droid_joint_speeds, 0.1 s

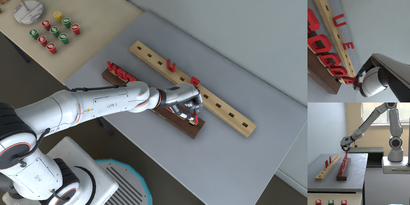R joints 4 1 136 -115 32 69, 569 -165 147, 9 -64 -76, 100 4 8, 0, tips 22 51 176, 24 79 178, 9 64 89, -15 61 79, -31 59 72. Torso joints 530. Base. Camera 193 -308 1035, 31 30 -90, 66 -75 -2

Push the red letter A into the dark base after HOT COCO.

[0.00, 0.01, 0.00, -0.04, 0.00, 0.04, 1.00, 0.000, 0.000, 0.000, 0.000, 0.000, 0.000, 0.000, 0.000, 0.000, 0.000, 0.000, 0.000, 0.000, 0.000, 0.000, 0.000, 0.000, 0.000, 0.00]
